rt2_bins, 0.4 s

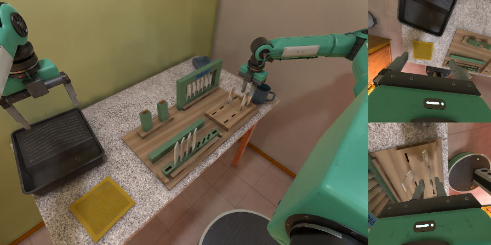R 470 -386 151, -1 0 -100, -100 3 1, 28. L 680 318 353, 0 0 -100, 0 -100 0, 110. Camera 201 340 701, 45 -50 -74, -72 -70 3

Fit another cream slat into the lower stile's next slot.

0 128 127 108 128 128 128 189 128 128 128 128 128 128 0
